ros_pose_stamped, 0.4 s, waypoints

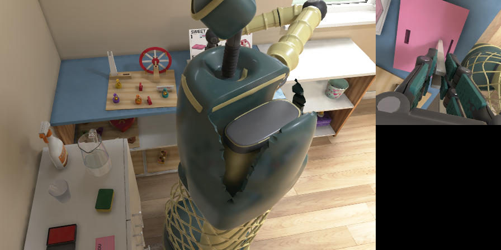R 553 -357 188, 1 -1 -100, -98 18 -1, 16. Base. Camera -452 505 1230, 53 -38 -76, -56 -83 3
pose: {position: {x: 0.5527, y: -0.3575, z: 0.1879}, orientation: {x: -0.640, y: 0.768, z: -0.005, w: 0.000}}
gripper: {position: 0.0162}
base: {forward: 0.0000, left: 0.0000, turn_left: 0.000}

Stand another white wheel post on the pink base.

pose: {position: {x: 0.5533, y: -0.3572, z: 0.1955}, orientation: {x: -0.640, y: 0.768, z: -0.006, w: 0.001}}
gripper: {position: 0.0284}
